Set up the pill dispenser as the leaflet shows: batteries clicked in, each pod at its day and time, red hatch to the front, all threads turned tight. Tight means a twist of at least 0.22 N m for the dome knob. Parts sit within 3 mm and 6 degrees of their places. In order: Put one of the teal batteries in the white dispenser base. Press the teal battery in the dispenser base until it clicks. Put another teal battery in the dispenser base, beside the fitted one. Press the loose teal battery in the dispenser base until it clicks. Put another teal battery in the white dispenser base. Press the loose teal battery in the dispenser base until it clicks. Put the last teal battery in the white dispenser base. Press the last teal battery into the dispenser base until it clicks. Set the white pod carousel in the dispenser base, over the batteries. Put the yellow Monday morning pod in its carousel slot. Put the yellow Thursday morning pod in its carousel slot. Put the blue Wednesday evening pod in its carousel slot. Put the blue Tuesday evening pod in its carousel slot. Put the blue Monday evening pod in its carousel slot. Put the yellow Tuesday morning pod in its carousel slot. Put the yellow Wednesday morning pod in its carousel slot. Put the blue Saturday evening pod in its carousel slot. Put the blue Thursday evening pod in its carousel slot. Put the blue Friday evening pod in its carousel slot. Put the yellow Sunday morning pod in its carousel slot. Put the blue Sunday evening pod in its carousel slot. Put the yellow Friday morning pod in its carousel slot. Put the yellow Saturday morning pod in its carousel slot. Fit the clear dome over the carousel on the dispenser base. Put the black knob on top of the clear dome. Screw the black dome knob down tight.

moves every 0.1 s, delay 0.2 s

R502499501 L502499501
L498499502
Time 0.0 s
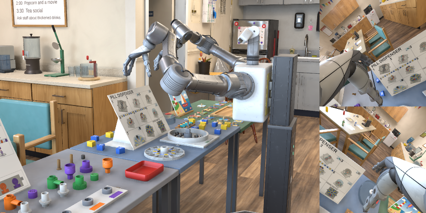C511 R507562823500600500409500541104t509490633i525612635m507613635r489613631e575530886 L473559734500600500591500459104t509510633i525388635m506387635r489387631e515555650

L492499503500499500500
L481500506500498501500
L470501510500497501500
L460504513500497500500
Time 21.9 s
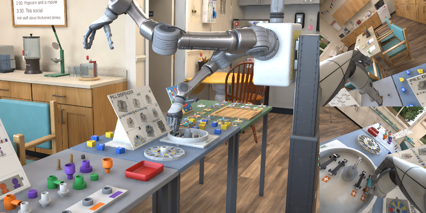C511 R521641776500600501448500415010t516532634i517569634m507547581r489543571e593548841 L429525714500600500596500471104t509510633i525388635m506387635r489387631e505514646

Rt500501500i500498500
Rt501503500i501495499
hold
Ri500496499
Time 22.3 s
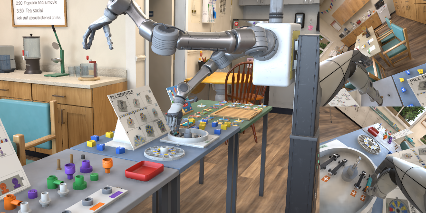C511 R521641777500600501448501415018t515527635i516576636m507547581r489543571e593547841 L428525714500600500596500471104t509510633i525388635m506387635r489387631e505514646

R501495500t500499499i500501499
R501489501499500500500t499494499i500506500
R502484505499497500500t499490499i500510500
R505484511499492500500t498489500i500512500
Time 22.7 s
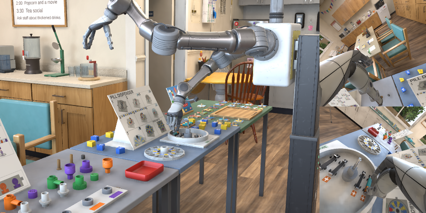C511 R521639777500600500448500415018t515527634i516574635m507547581r489543571e593546842 L428525714500600500596500471104t509510633i525388635m506387635r489387631e505514646

R509488526500480500500t498489500i500511500
R513495544500465500500t498489500i500511500
R516499558500455499500t499490500i500510500
R517500563500451499500i500506500
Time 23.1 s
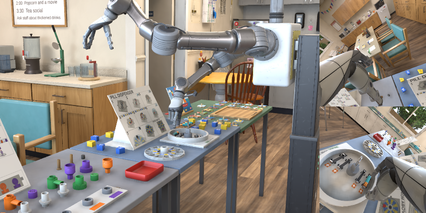C511 R524634787499600500475500403039t512513634i516589635m507547581r489543571e598548845 L429525714500600500596500471104t509510633i525388635m506387635r489387631e505514646

R518499564500450499500
R518499564501450499500
R518501563501450499500
R517504561502452499500
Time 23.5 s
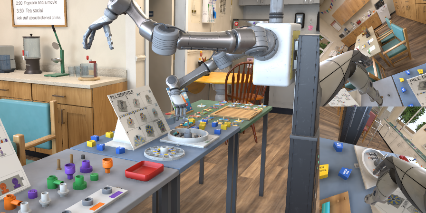C511 R531635814499600499545499411048t511507634i516595635m507547581r489543571e593548841 L429525714500600500596500471104t509510633i525388635m506387635r489387631e505514646

R514506547502462499500
R509507530502476498500
R505505515502488499500
R503502505
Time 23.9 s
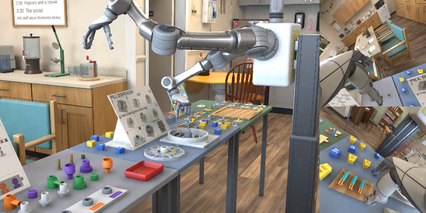C511 R537637833499600498583499445048t511507634i516595635m507547581r489543571e587547836 L429525714500600500596500471104t509510633i525388635m506387635r489387631e505514646

hold
hold
hold
R502505499501500500500t500501500i500498500
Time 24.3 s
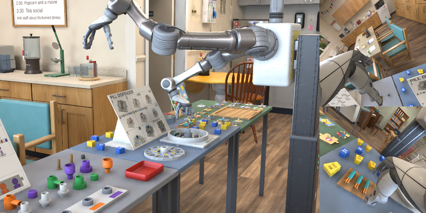C511 R537638836500600499587500450048t511507634i516595635m507547581r489543571e586548834 L429525714500600500596500471104t509510633i525388635m506387635r489387631e505514646

R502511499t501504500i500494500
R502515499501499500500t501508500i500491500
R502515500t502510500i500489500
R502511500t502510500i500489500
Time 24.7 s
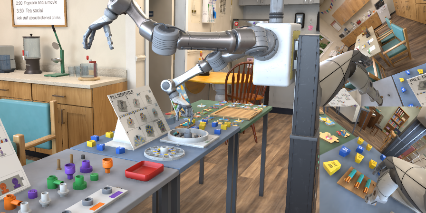C511 R537642836500600500587500451042t512510634i516589635m507547581r489543571e585551831 L429525714500600500596500471104t509510633i525388635m506387635r489387631e505514646

R502506500t502509500i500495500
Rt501507500i500495500
Rt499501500i500494499m500500499r500500499
Rt499506499i501487498m500500496r500500497
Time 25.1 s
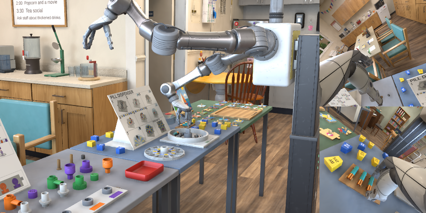C511 R537646836500600500587500451030t513519634i516582636m507547581r489543571e583555828 L429525714500600500596500471104t509510633i525388635m506387635r489387631e505514646

Rt500512497i502482496
Rt501515497i502485497m500500496r500500497
R503497499t501519497i502483497m500500497r500500497
R503490499t501519497m500500497r500500497
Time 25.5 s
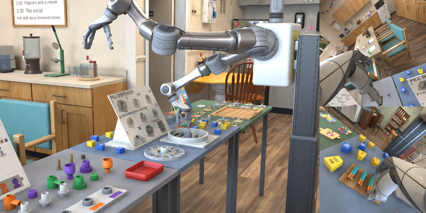C511 R537646836500600501587500451029t513517634i517578635m507547577r489543569e584555828 L429525714500600500596500471104t509510633i525388635m506387635r489387631e505514646

R503481500t501519497m500500497r500500497
R502471500t501518497m500500497r500501497
R502465499500501500500t501518497m500500497r500501497
R502466495500504500500t501518497m500500497r500501497
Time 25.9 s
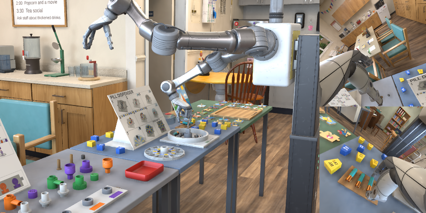C511 R537639836500600501587500451029t513518634i517579636m507547573r489544565e585548834 L429525714500600500596500471104t509510633i525388635m506387635r489387631e505514646

R501472488499509500500t501518497m500500497
R498483471499521500500t501518497m500501497r500501498
R495493454499533500500t501518497
R494499442499541500500t501518497m500501499r500501499
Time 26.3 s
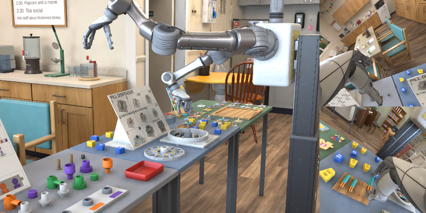C511 R536628830500600501579501438029t513518634i517579636m507547569r489545562e589541841 L429525714500600500596500471104t509510633i525388635m506387635r489387631e505514646

R493499437499545500500t501518497r500502499e516507511
R493499435498546500500t501518497
R493499435498547501500t501518497
R493499435498547501500t501518497
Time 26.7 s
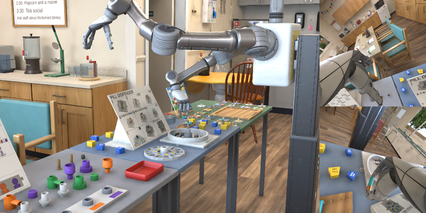C511 R533628804501600502527502404029t513518634i517579636m507548568r489547560e596542846 L429525714500600500596500471104t509510633i525388635m506387635r489387631e505514646

R493499436499546502500t501518497
R494500447499538502500t501518497
R496503460498528502500t501518497
R498512477498516501500t501518497
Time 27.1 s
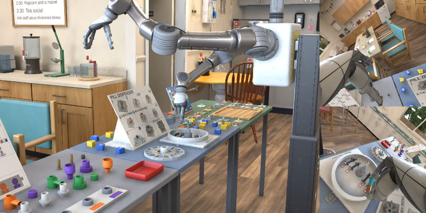C511 R530628781502600502470503405029t513518634i517579636m507548568r489547560e598541848 L429525714500600500596500471104t509510633i525388635m506387635r489387631e505514646

R500521491t501518497
R502523499499501501500t501518497
R502519500t501518497
R502511500t501518497
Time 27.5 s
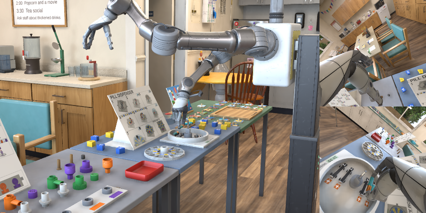C511 R528635772502600500452501412029t513518634i517579636m507548568r489547560e593540845 L428525714500600500596500471104t509510633i525388635m506387635r489387631e505514646

Rt501518497
Rt501518497
Rt501518497
Rt501518497
